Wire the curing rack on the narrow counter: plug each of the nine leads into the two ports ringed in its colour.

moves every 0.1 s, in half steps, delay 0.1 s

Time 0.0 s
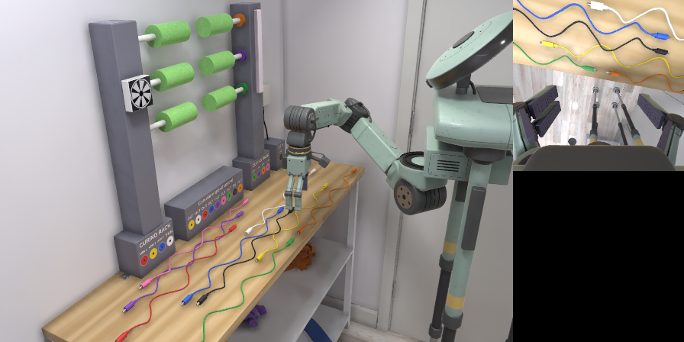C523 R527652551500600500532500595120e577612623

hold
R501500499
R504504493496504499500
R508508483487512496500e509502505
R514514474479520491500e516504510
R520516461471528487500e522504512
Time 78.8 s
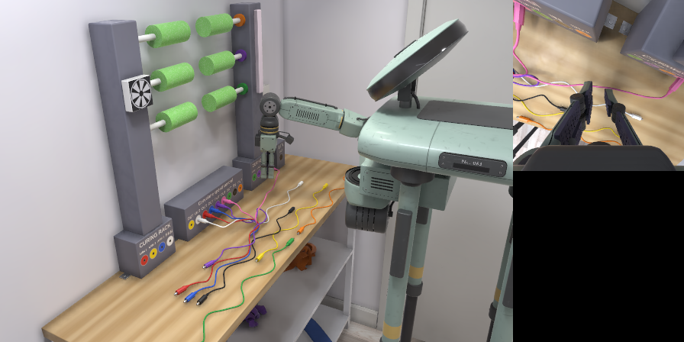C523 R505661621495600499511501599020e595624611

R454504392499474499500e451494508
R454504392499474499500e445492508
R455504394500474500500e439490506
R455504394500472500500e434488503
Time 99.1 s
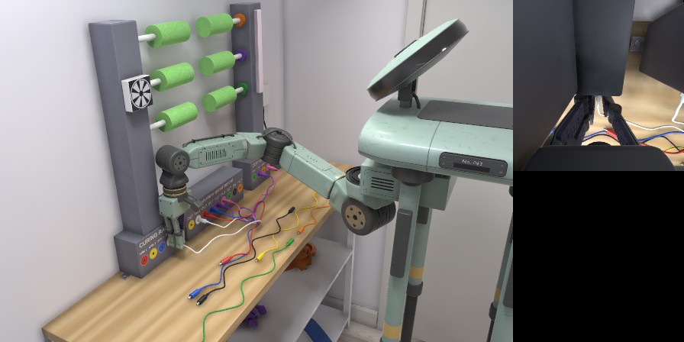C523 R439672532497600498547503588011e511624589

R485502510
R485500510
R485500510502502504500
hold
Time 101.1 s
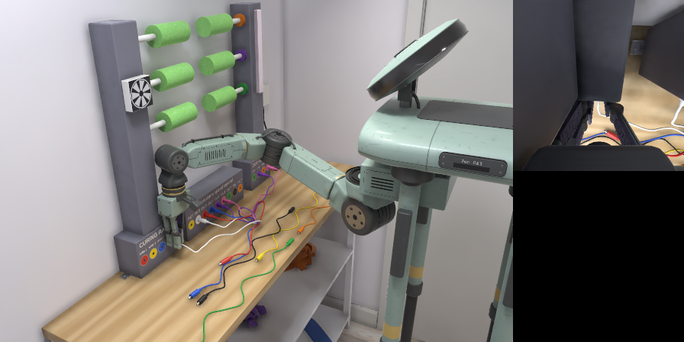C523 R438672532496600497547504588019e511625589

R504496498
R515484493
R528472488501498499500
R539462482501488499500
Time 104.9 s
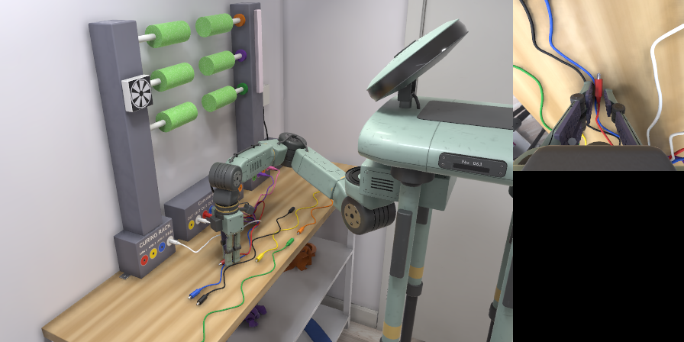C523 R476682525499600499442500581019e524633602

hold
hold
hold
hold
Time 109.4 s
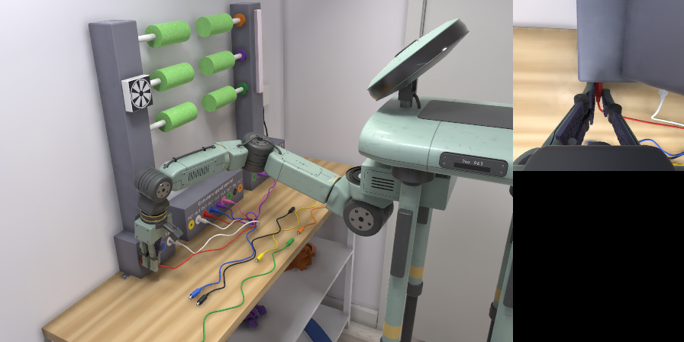C523 R426672508485598513548495588011e496620566

R482502510
hold
R487502507
R493500504500500503500
R497500503499500501500
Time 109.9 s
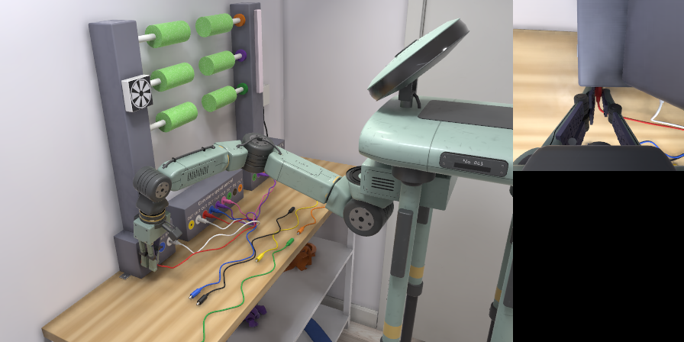C523 R425672508485598513547495588011e496620566

R501500501499500499500
R503500500
hold
hold
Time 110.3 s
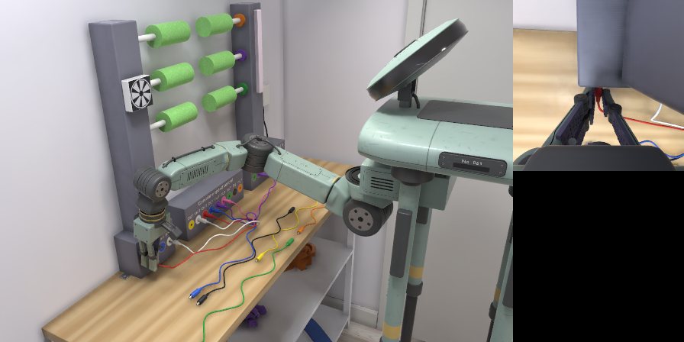C523 R425672508485598513547496588011e496621567

R503500500500500500510
R503500500500500500508
hold
hold
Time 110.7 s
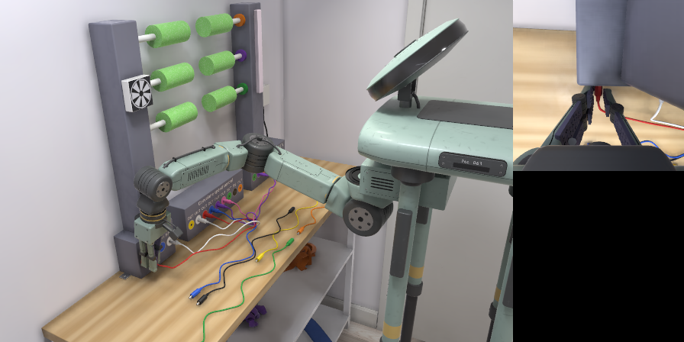C523 R426672508485598513547496588019e496621567

R503496497
R514486491
R528472482500498500500e507480498
R540460475500488497500e511472500
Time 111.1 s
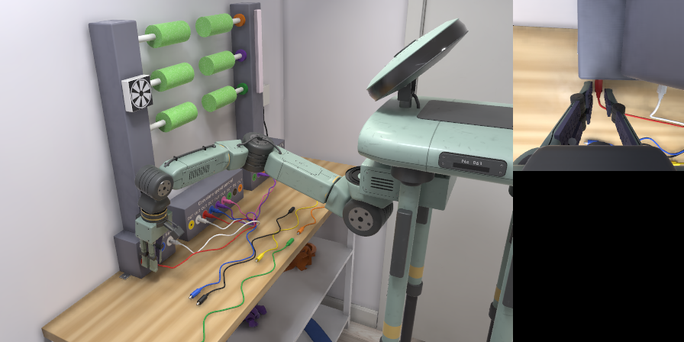C523 R428671507485598513547496588019e496620567

R546460472501476496500e511478503
R542472476500466494500e510488507
R534488482500462494500
R527498489500460494500
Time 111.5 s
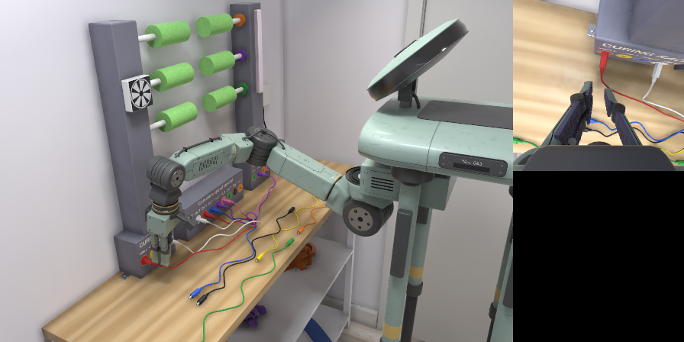C523 R436664502485598510530495595019e498616567

R524502490500460494500
R524502490498460493500
R525502488501460493500
R527502489501460493500e502504507
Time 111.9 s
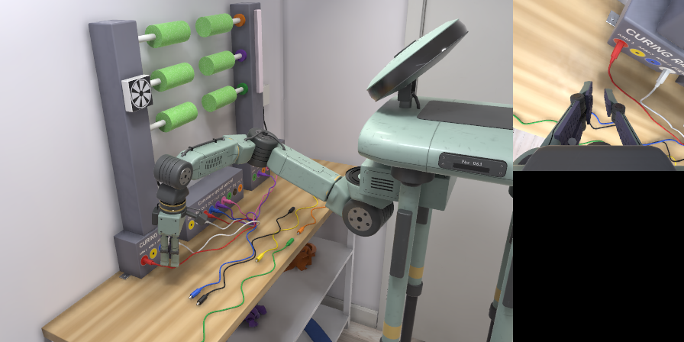C523 R441664500487599506502494600019e499618570

R525502488500460494500
R524500490500460494500
R524502490500460494500
R525502488500460494500
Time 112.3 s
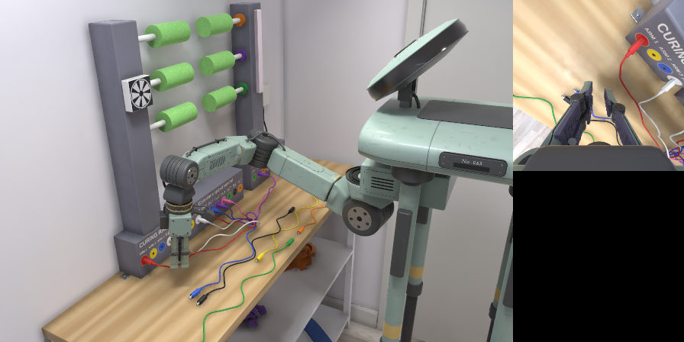C523 R446664498490599503474494596019e499619572

R524502490500460494500
R524500490500460494500e499506501
R525500491500460494500e499506501
R525502491500462494500e497508500
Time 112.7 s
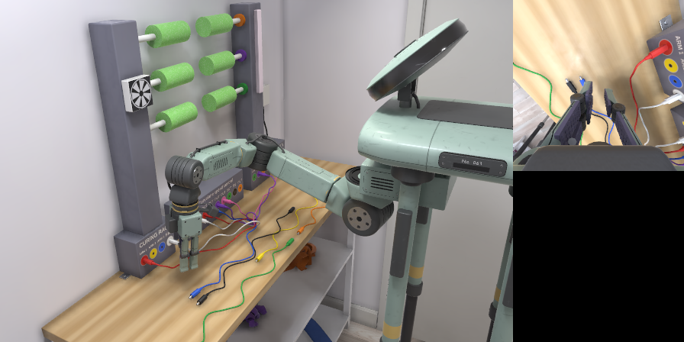C523 R451664495493600500447496585019e499622573

R524504490501462493500e496510499
R521512490500460494500
R520520491500462494500
R514530494500470494500
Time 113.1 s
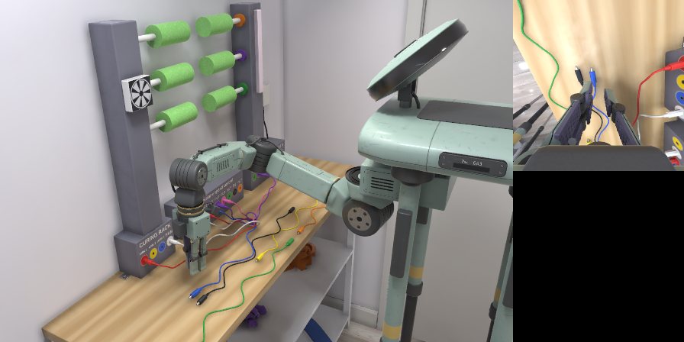C523 R456666493497600499426498567019e498624573

R508532494500480497500
R503528497500488497500
R501518501
R499508501500500500500
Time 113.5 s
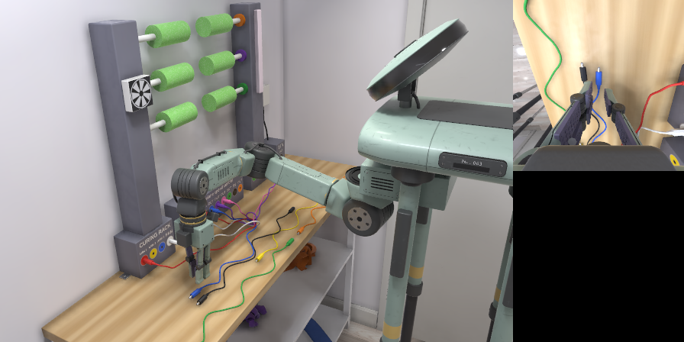C523 R458672493500600499417500556019e497629573

R500502500
hold
hold
R499516499
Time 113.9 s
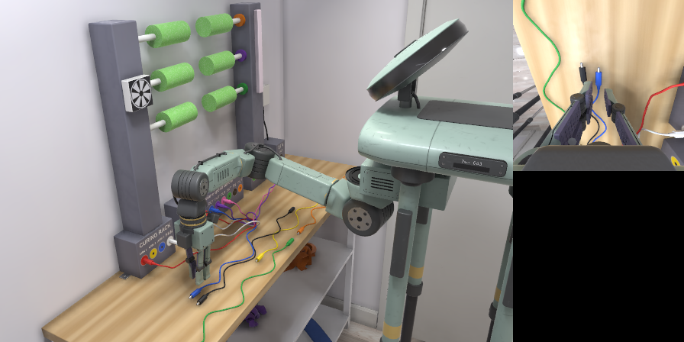C523 R458672493499600499418500557019e497629573

R497532497
R497542497e497518503
R497540497e499516504
R500530500e499510501
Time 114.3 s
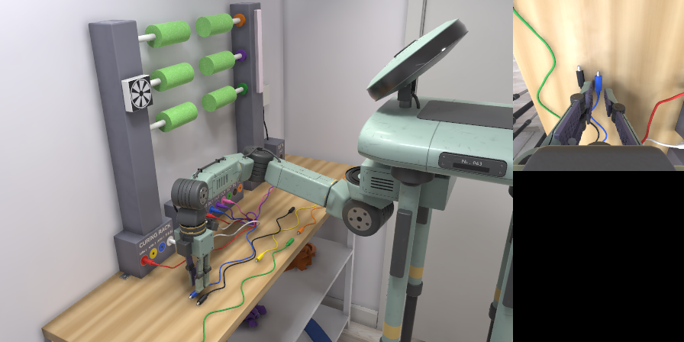C523 R457679492499600499418500557019e496632573

R500520500
R500510500
R500506500
hold
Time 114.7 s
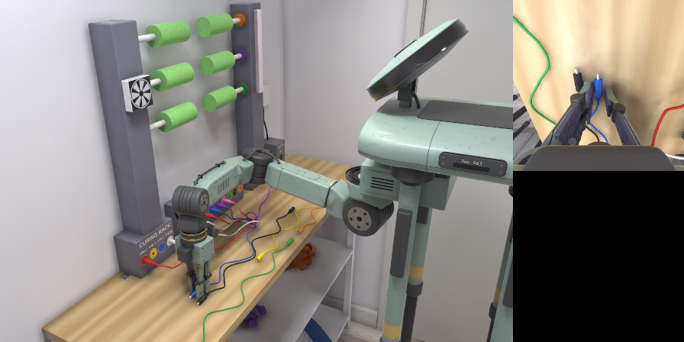C523 R457682492499600499418500557019e496634574

hold
R500502500500500500481
hold
hold
hold
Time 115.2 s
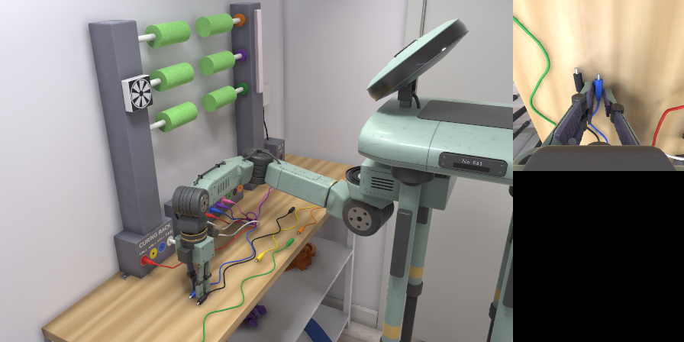C523 R457683492499600499418500557013e496634574

hold
hold
hold
hold
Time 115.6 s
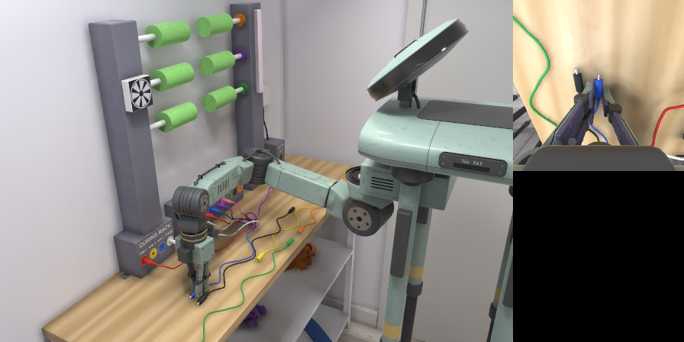C523 R457683492499600499418500557011e496634574

R500478500
R500452500500504500500
R499422504497512500500
R497414509493522499500e513456501
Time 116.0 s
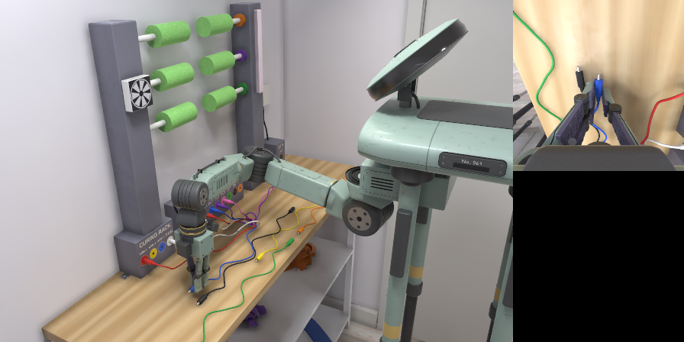C523 R457676492499600499419500558011e496632574

R493430519491532497500
R491456524490538496500
R489482529489540497500
R488494530489540497500
